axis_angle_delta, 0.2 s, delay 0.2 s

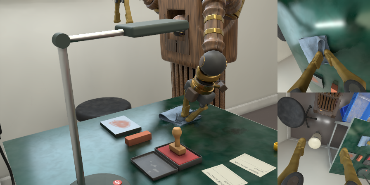R 430 34 1062, 0 0 -100, 0 100 0, 100. L 442 475 782, 8 -47 -88, -16 87 -47, 5. Camera 1015 1223 1169, -45 -84 -31, -87 49 -7

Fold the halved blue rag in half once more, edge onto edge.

right position: 0.0 0.0 0.0; rotation: 0.81 -0.58 0.02 0.1
left position: 1.4 0.2 -0.1; rotation: 0.99 0.17 0.00 20.6; gripper: 1.6
